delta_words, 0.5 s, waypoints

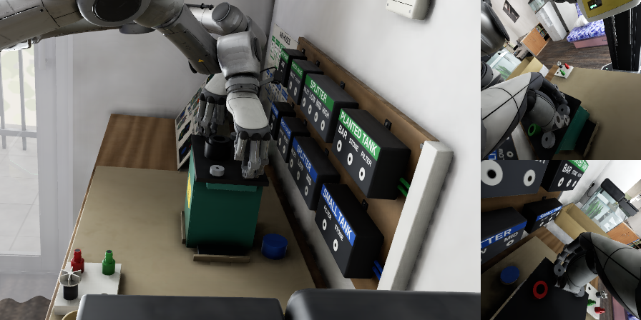R 74 399 865, 0 100 1, 28 1 -96, 19, tips 15 32 134, 26 67 135, 6 66 134, -11 46 60. L -14 398 1047, 1 100 0, 40 0 92, 19, tips 16 -33 134, 26 -68 136, 6 -68 136, -11 -45 63. Base. Camera 623, 6 40 91, 99 -14 0

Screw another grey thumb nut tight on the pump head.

R up 1 near 1 tipnear 1 cw 7 close 15t500508498i500496499m500498499r500499500 L left 1 away 1 cw 7 tipleft 1 close 15t500495499i500504499m500503499r500499497 B500500500
